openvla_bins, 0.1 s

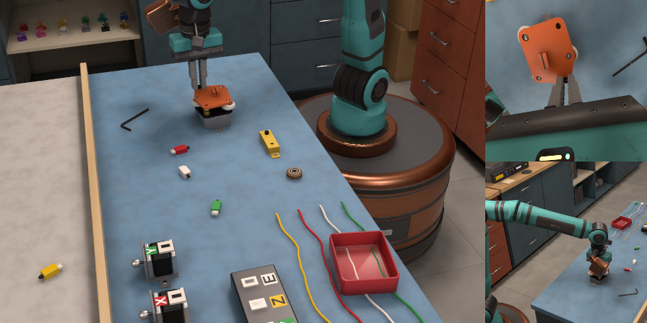R -101 -180 1371, 2 82 56, -94 21 -28, 9. Camera 698, -2 -82 -57

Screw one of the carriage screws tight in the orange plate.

128 128 128 129 152 144 0
